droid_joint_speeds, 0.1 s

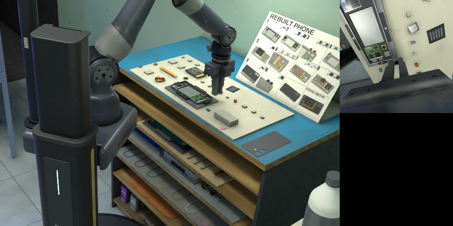R joints 48 41 89 0 50 76, 366 -336 53, 0 0 -100, 83 -56 0, 15. Torso joints 512. Base. Camera -1205 -588 879, 83 23 -51, 29 -95 6

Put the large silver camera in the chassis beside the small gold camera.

[-0.06, -0.05, 0.19, 0.00, -0.14, 0.06, 0.92, 0.000, 0.000, 0.000, 0.00]
